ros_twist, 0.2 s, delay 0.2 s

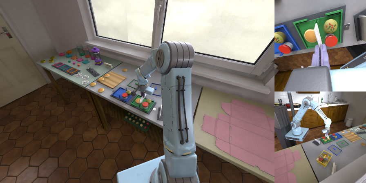R 561 -59 900, 4 -5 -100, -76 -65 0, 2. Base. Head -18 42. Camera 19 159 1461, 71 -23 -67, -31 -95 0

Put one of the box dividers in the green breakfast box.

twist: {linear: {x: 0.005, y: -0.001, z: -0.019}, angular: {x: 0.03, y: 0.04, z: 0.01}}
gripper: {position: 0.000}
cmd_vel: {linear: {x: 0.000, y: 0.000}, angular: {z: 0.00}}
head: {pan: 0.00, tilt: 0.00}
